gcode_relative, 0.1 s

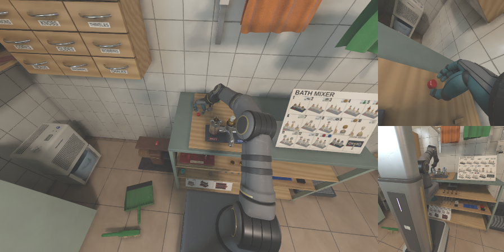R 625 157 806, 0 0 -100, 55 84 0, 30, tips 13 18 104, 18 61 105, 4 61 105. Base. Camera 17 166 1405, 63 6 -77, 9 -100 0

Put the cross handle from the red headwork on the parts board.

G91 G1 X-1.2 Y-0.1 Z1.1 A0.0 B0.0 C0.0 S32.6
M100 (thumb) 0.6 1.3 -0.3
